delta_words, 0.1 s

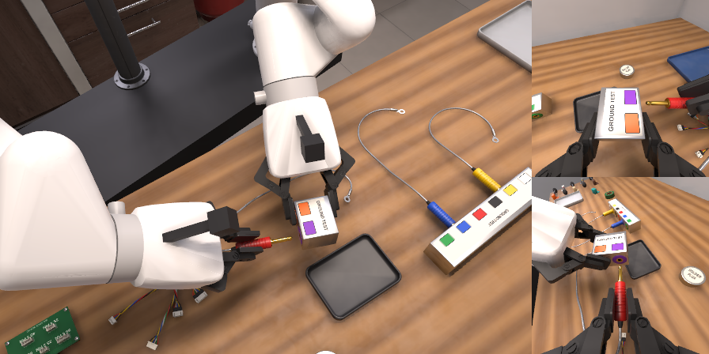R -56 521 210, 77 59 25, 18 17 -97, 15. L 42 532 274, 15 57 -81, -98 0 -19, 51. Camera 659, -4 85 52, 100 4 0

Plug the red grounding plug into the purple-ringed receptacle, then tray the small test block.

R right 3 away 1 close 15 L up 1 tipaway 0 close 10
